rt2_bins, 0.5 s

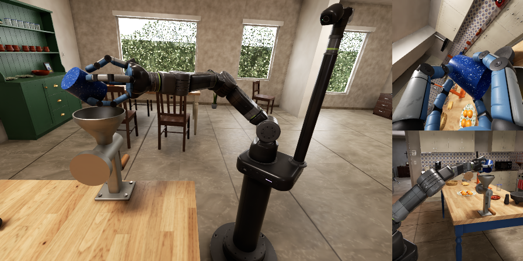R 755 -231 423, 94 -32 7, 14 19 -97, 63, tips 0 -24 146, 54 -4 149, -5 55 149, -24 0 146. Camera 946 309 498, -70 -60 -39, -67 74 5

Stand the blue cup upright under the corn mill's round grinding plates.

0 119 140 130 102 149 127 174 128 128 128 128 128 128 128 128 128 128 128 128
